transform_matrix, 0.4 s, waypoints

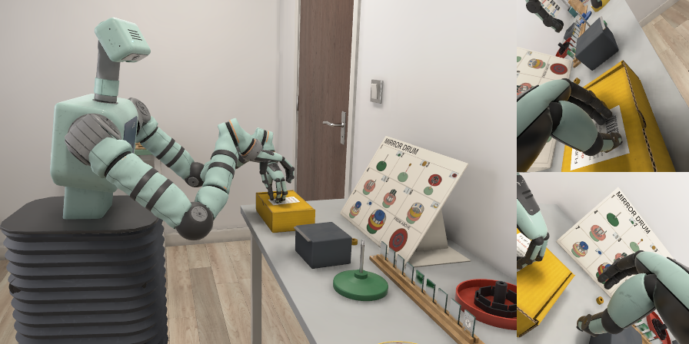R 540 -52 166, 24 4 -97, 96 16 24, 50, tips 12 8 105, 18 71 105, 4 71 105. L 547 75 75, -1 -5 -100, -50 87 -3, 21, tips 13 -22 104, 17 -56 105, 3 -56 105. Base. Camera 383 -1323 515, 8 97 -24, 100 -8 0
right matrix: -0.165 0.956 0.241 0.540 0.986 0.161 0.038 -0.052 -0.003 0.244 -0.970 0.166; gripper: 0.050; thumb: 0.012 0.008 0.105; index: 0.018 0.071 0.105; middle: 0.004 0.071 0.105
left matrix: -0.867 -0.499 -0.013 0.547 -0.498 0.866 -0.045 0.075 0.034 -0.033 -0.999 0.075; gripper: 0.021; thumb: 0.013 -0.022 0.104; index: 0.017 -0.056 0.105; middle: 0.003 -0.056 0.105
base: 0.000 0.000 0.000

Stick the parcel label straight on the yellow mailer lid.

right matrix: -0.165 0.956 0.241 0.541 0.986 0.161 0.038 -0.052 -0.003 0.244 -0.970 0.165; index: 0.018 0.070 0.105
left matrix: -0.787 -0.617 0.010 0.536 -0.616 0.786 -0.054 0.107 0.026 -0.049 -0.998 0.126; gripper: 0.029; thumb: 0.013 -0.018 0.105; index: 0.017 -0.060 0.105; middle: 0.003 -0.060 0.106
